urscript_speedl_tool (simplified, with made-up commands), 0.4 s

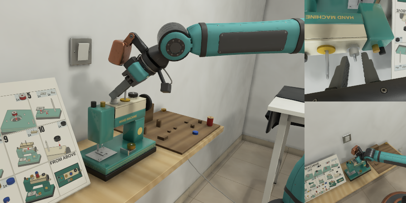R -92 183 727, -67 72 18, -26 0 -97, 25. Base. Camera 405, 2 27 96, 100 -7 0

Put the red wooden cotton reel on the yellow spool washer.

speedl(in_tool([0.065, -0.046, -0.108, -0.04, 0.15, -0.05]), a=5)
rq_move(160)
set_base([0.000, 0.000, 0.000])
